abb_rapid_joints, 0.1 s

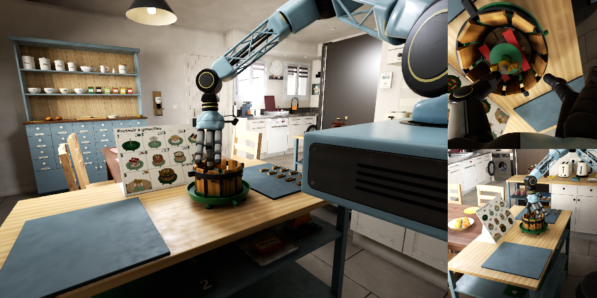R joints 38 56 57 105 -52 56 -100, 687 37 162, -9 6 -99, -78 61 11, 87, tips 0 -55 176, 30 125 157, 0 55 178, -30 125 157. Torso joints 610. Camera 8 475 360, 79 -58 -19, -59 -81 -2
MoveAbsJ [38.4,56.4,57.2,105.3,-51.7,55.7,-99.8], vmax, fine, tool0;
g_MoveTo 86.6;
Set_thumb [0.0,-55.2,175.8];
Set_index [30.3,124.9,156.7];
Set_middle [0.0,54.8,178.3];
Set_ring [-30.3,124.9,156.8];
Set_torso [610.3];

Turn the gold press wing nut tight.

MoveAbsJ [42.4,54.6,57.0,109.5,-52.2,53.5,-100.9], vmax, fine, tool0;
g_MoveTo 88.3;
Set_thumb [0.0,-57.2,176.8];
Set_index [30.3,124.8,156.7];
Set_middle [0.0,55.1,178.3];
Set_ring [-30.3,125.5,156.3];
